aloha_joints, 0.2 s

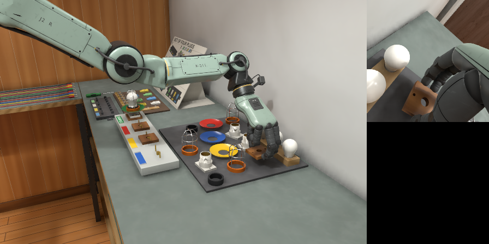R joints -12 47 41 -37 -86 88, 782 27 59, 0 0 -100, 27 -96 0, 54, tips 20 17 149, 31 90 150, 8 90 150, -13 49 71. Torso joints 668. Base. Camera 419 -761 512, 15 91 -39, 98 -17 -3
[-0.212, 0.826, 0.716, -0.644, -1.509, 1.542, 0.47, 0.020, 0.017, 0.149, 0.031, 0.090, 0.150, 0.008, 0.090, 0.150, -0.013, 0.049, 0.071, 0.668, 0.000, 0.000, 0.000]

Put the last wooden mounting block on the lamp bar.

[-0.213, 0.769, 0.908, -0.638, -1.581, 1.413, 0.34, 0.021, 0.027, 0.148, 0.031, 0.085, 0.149, 0.008, 0.086, 0.149, -0.013, 0.050, 0.068, 0.668, 0.000, 0.000, 0.000]
